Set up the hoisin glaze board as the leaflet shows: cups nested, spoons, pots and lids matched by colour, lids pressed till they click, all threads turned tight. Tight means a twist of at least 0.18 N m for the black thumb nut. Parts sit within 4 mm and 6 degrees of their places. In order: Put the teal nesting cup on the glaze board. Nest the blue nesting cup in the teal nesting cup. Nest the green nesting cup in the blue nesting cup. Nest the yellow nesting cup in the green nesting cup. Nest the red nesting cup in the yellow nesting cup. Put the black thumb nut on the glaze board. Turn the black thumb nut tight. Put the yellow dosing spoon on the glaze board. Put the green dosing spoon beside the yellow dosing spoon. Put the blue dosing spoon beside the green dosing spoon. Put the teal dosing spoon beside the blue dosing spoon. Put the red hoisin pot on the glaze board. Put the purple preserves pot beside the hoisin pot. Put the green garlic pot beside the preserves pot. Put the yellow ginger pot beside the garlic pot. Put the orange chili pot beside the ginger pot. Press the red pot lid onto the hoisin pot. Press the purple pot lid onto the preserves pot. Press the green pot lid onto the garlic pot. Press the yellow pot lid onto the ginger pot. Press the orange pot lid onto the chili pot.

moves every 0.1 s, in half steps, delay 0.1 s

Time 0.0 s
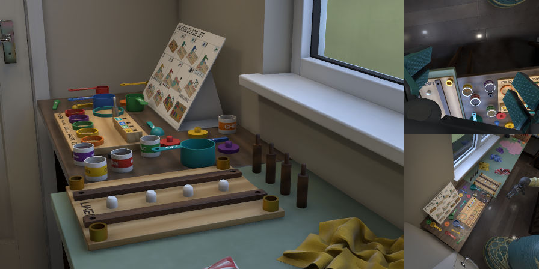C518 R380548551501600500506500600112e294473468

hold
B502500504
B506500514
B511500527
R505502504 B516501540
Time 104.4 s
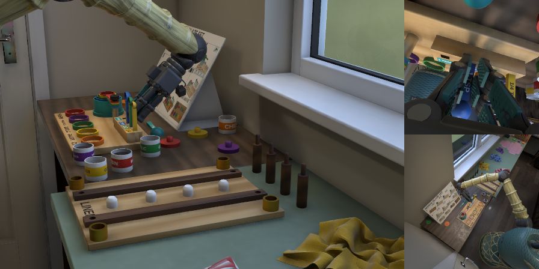C518 R454604633435572475535500407012e425510561

hold
hold
hold
hold
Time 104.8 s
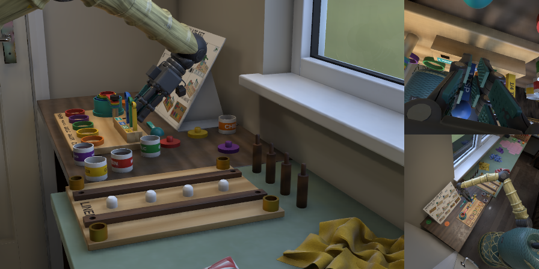C518 R454604633435572475535500407012e425510561

R500500500500500500510
R500500500500500500509
hold
hold
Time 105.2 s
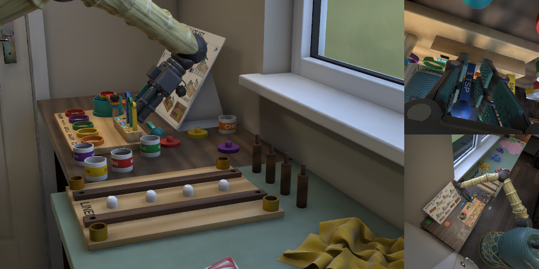C518 R454604633435572475535500407022e425510561

R501496503
R511492506500502500500
R518490515500514500500
R522494527498538499500
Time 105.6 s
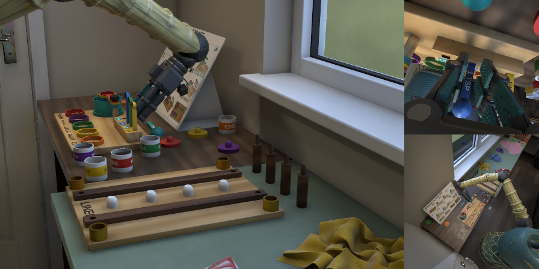C518 R456603635434572478531500405022e425510562

R520500537500560500508
R511508540500574500500
R504512542500584500500
R503510544502588501500
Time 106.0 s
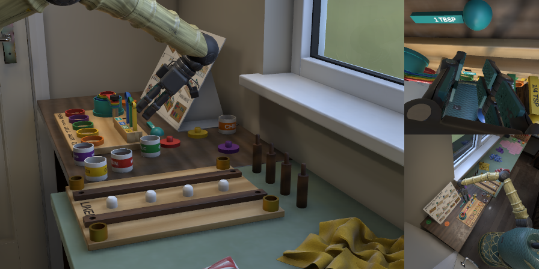C518 R459604643432572514479499402030e425511555

R506508543502588501500
R507506539502590501500
R508504537502588501500
R508502535502582501500
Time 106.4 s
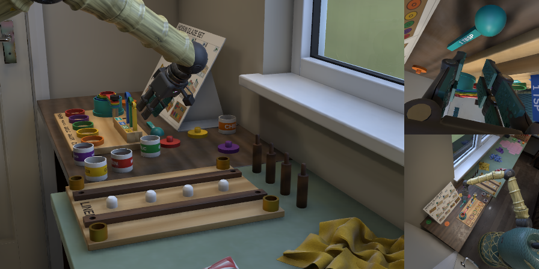C518 R461606652454571554424499436030e420508539

R508504531501568498500
R503510520501544498500
R500510511500524500500
R501506503500510500500
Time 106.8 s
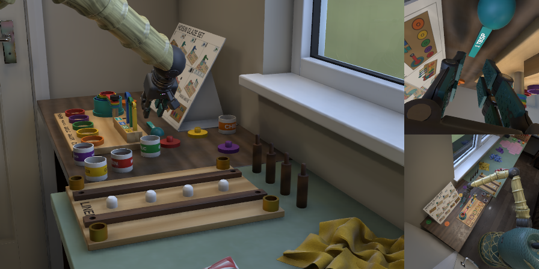C518 R463608656476571566406500467030e416504535

hold
R497498501
hold
hold
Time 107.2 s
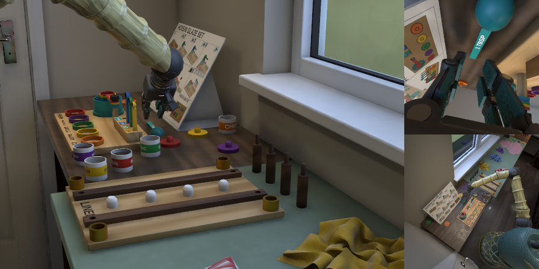C518 R463608656477571567405500468030e416504534

hold
R499500502
R499500504
hold
hold
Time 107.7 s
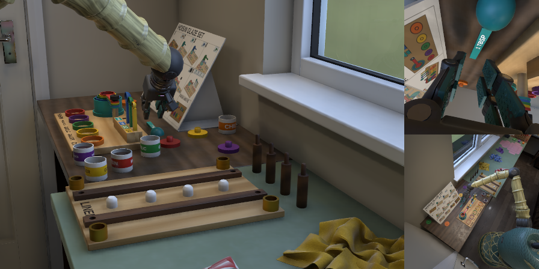C518 R463608657477571567405500468030e416504535

hold
R499506497
R500514494
R500526494
R500532496
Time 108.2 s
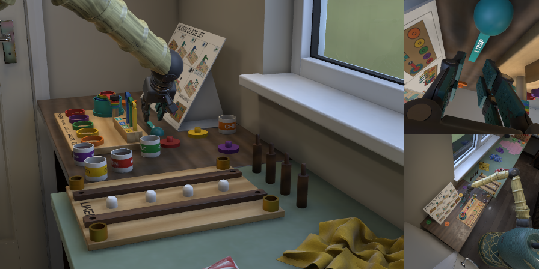C518 R463611656477571567405500468030e417506534

R501528498
R500516500
R497508501
R497502501500500500478
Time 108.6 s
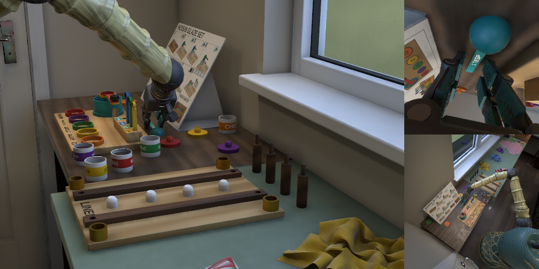C518 R463616655477571567405500468030e418508534

hold
hold
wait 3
R500498500
R500488500
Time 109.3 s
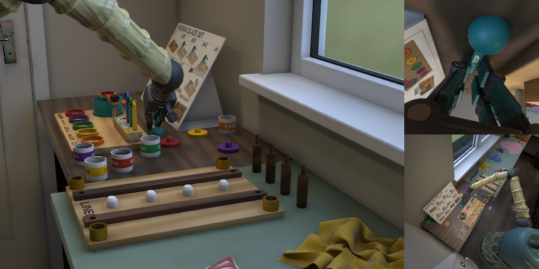C518 R463616655477571567405500468012e418509534

R499474502
R496452500496506499500
R493434502489512496500
R486430503474522495500e449392539
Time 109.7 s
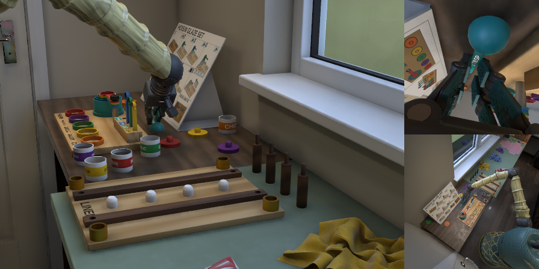C518 R463608655480572566404500471012e414500535

R480440508462534492500e436372568
R478456507456540492500e431370594
R480466503455542496500e431384611
R482474497455542500500e435402617
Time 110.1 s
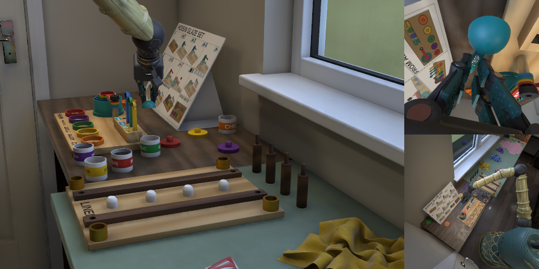C518 R459596656498588548400500496012e400474552

R484480496456542505500e442424617
R486484493452544508500e454448617
R485490488451546512500e456462629
R487494484449550517500e464476638
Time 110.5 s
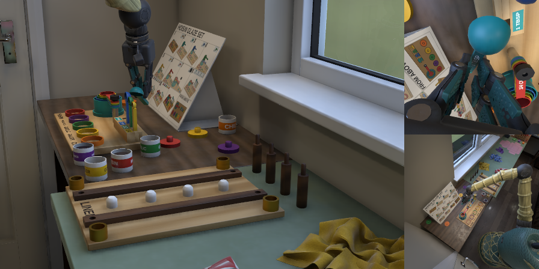C518 R455592655504599515404499529012e389461577

R487496484449552524500
R488502481451552529500
R489504479456552533500
R489506477458552538500
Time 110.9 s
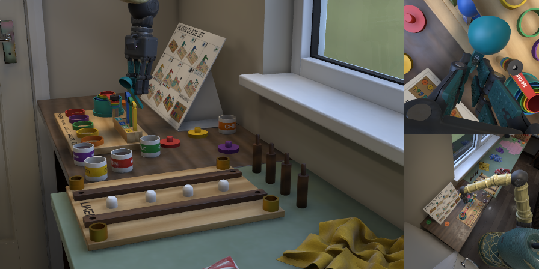C518 R452592650484597482423500563012e388464602

R489506477463552542500
R490506481469550544500
R490506481473546543500
R492510486482534532500
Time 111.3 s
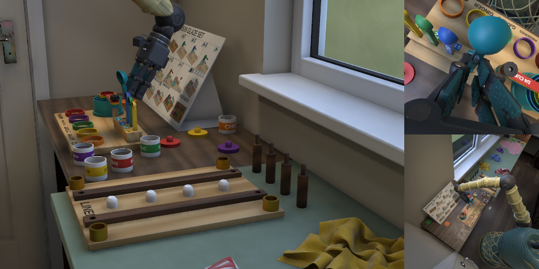C518 R450592646448580472452500588012e399477610

R496512494490520520500
R496508499
R498502499499502504500
hold
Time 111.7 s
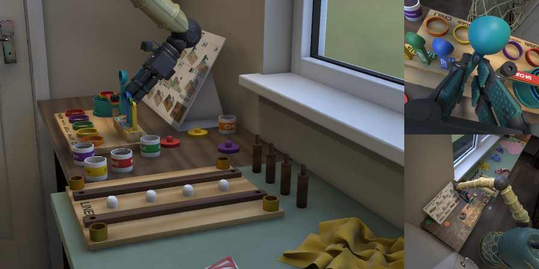C518 R450594644434571475464500593012e404482610

hold
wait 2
R498500499
R498502499
hold
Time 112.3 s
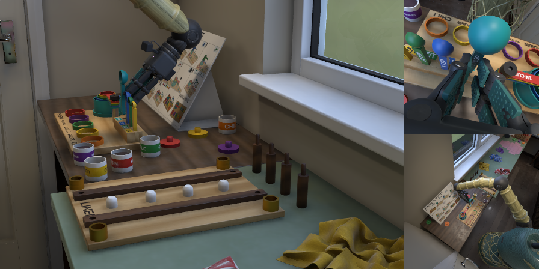C518 R449594644434571475464500593012e404482610

hold
hold
R502504501503502499500
R504512501
R504524501
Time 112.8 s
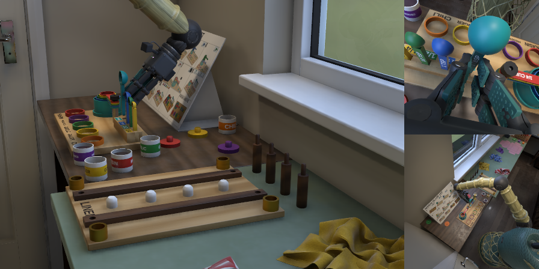C518 R450595644434571476465499594012e404483610

R502530501
R500528500501500498500
R498522499
R497518501
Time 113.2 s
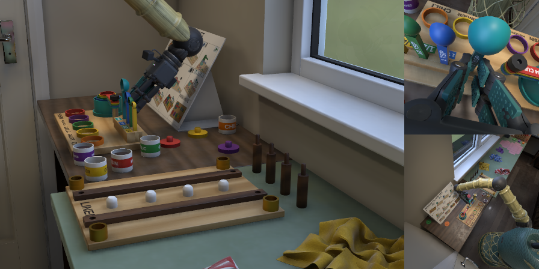C518 R450602644434572476465499594012e406486610

R499514502501500498500
hold
hold
hold
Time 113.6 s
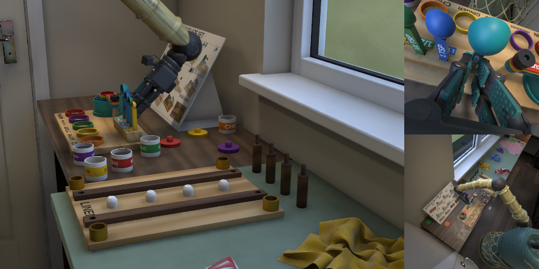C518 R450604644435572477465499594012e407486611

R500500500
R500500500500500500510
R500500500500500500509
hold
hold
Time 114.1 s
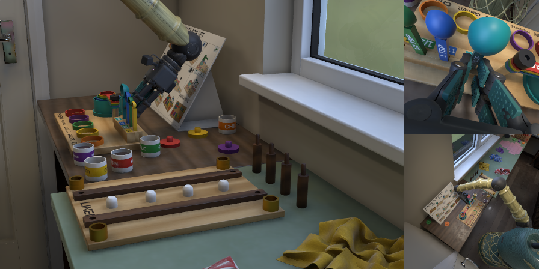C518 R450604644435572477465499594013e407487611

hold
hold
hold
R507494503
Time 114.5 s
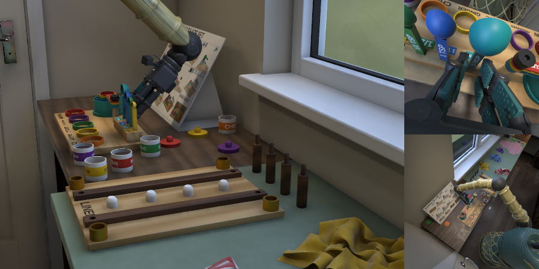C518 R450604644435572477465499594022e407487611

R518488504
R533478502501500496500
R548468492503500493500
R549458461506500485500
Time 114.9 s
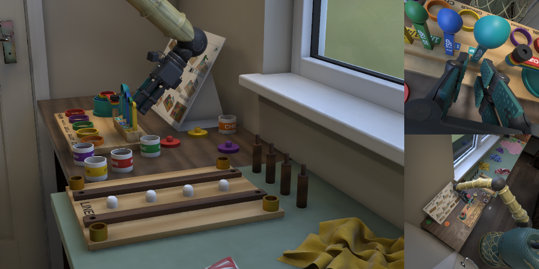C518 R457599644437574477465499594022e407487610

R544456429508500479540
R535456406510500474540
R529460398510500472540
R523466393511498470522e459434408
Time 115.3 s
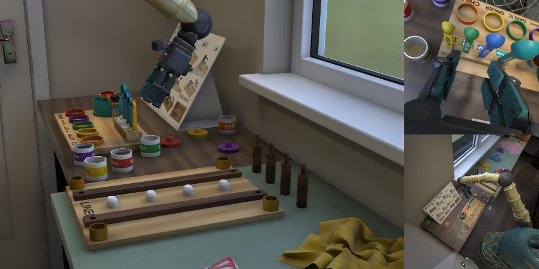C518 R466590625452586483465499594061e401475594

R517474391509500469500e455438404
R501488389509500469500
R485504390509500469500
R468520396511500470500
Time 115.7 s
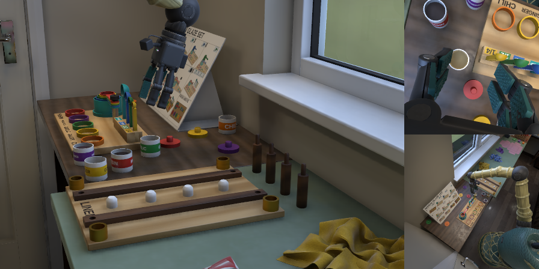C518 R467588600473596491465499594067e390462573

R457532403510500472500
R450540411507500475500
R448542421506500477500
R454538434505500481500
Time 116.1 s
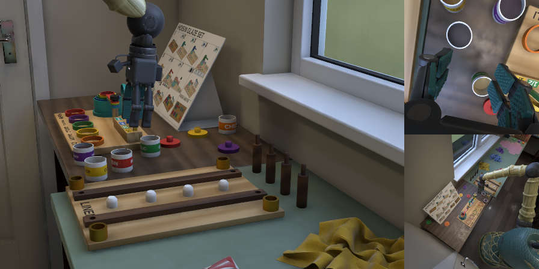C518 R456596580493600498465499594067e379454556

R464530448503500486500
R478524468503500493500
R490518486501500496500
hold
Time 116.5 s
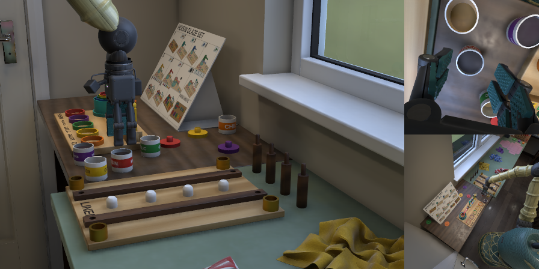C518 R451602572500600501465499594067e375453550

R498502499
hold
hold
R502512501
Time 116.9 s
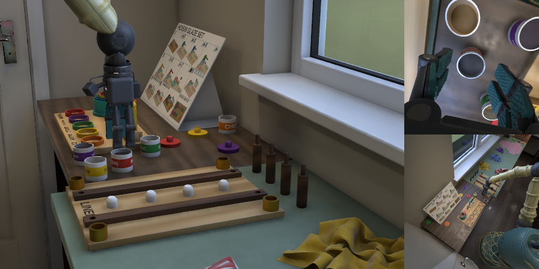C518 R451602572500600500465500594067e375453551

R502524501
R502538501
R500546500
R497540501
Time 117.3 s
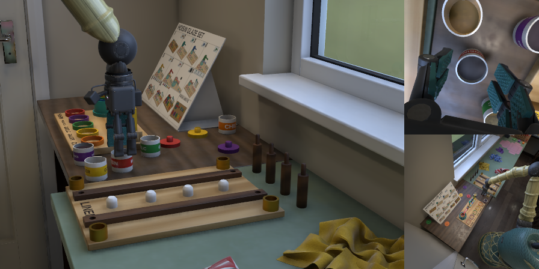C518 R451610572500600500465500594067e381457552

R497526501
R500510500
hold
hold
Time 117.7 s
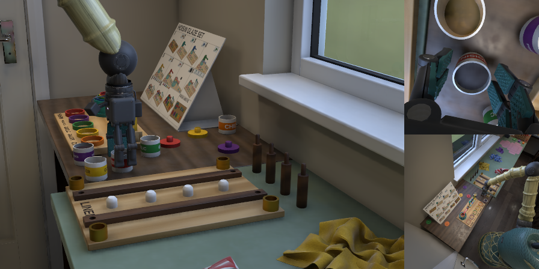C518 R451614572500600500465500594067e384459553

R497500501498500499476
hold
R499498502
hold
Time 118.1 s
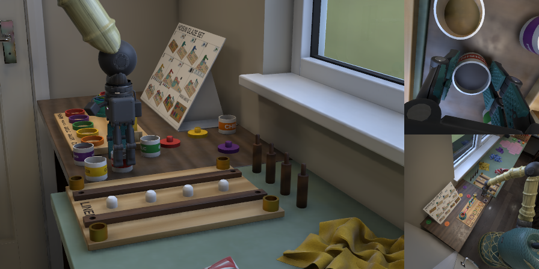C518 R451614572500600499465501594048e384458554

hold
R500498500500500500493
R500496500500500500504
R499490502
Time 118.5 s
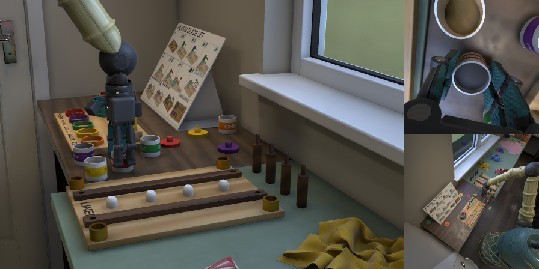C518 R451614572500600500465500594048e383458554

R496482505
R489470517e477484494
R484460532e469478503
R473458556e466472528
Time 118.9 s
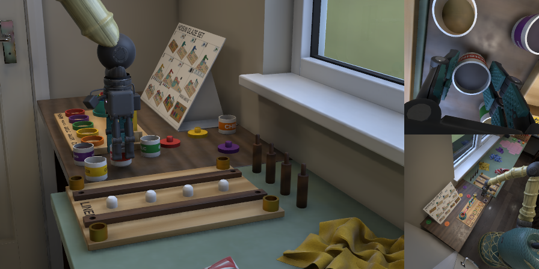C518 R449608576500600500465500594048e379455554

R463460578e464470544
R457462587e462470550
R454462590e460472549
R455466592e463474548
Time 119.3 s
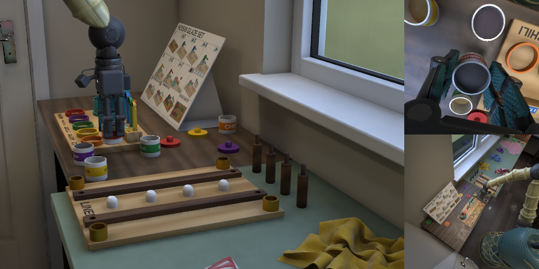C518 R440600594501600499465501594048e370448566

R454472594e467478549
R452480595e470482553
R451486597502498501500e473486556
R453494598e477492557
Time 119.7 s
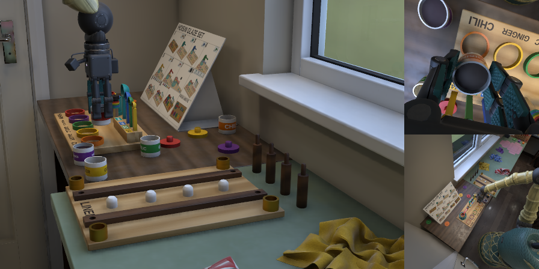C518 R430595615501600499464501593048e363444579

R453500598502500501500e482496560
R453504598e484498560
R453506598503500499500
R453508598
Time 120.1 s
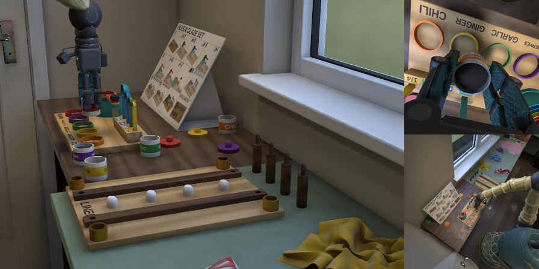C518 R420596636501600500464501593048e359444594

R451508597
R453508598
R453508598
R454506594
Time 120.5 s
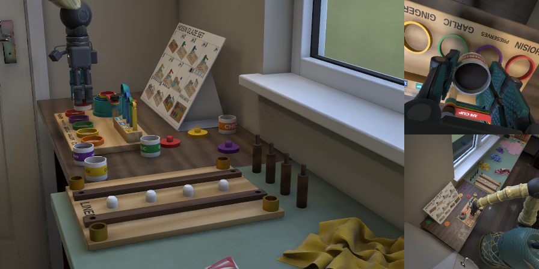C518 R410598658501600500464501593048e354445609

R457506588
R466506575
R472506558
R482508536
